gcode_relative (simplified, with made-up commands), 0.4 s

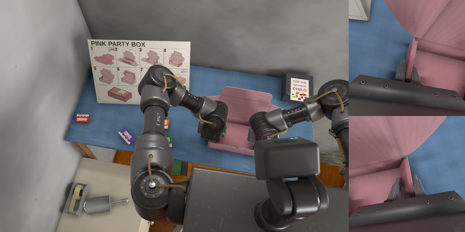R 470 -76 34, 50 -7 -87, -5 -100 5, 28. L 479 125 18, 48 -2 -88, -5 -100 0, 9. Base. Camera -80 164 1194, 45 10 -89, 16 -99 -3

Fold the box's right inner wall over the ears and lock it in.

T1 G91 G1 X-0.2 Y-5.8 Z0.7 A1.9 B-0.1 C0.2 S6.7
T2 G91 G1 X0.0 Y0.0 Z0.0 A0.0 B0.0 C0.0 S6.8
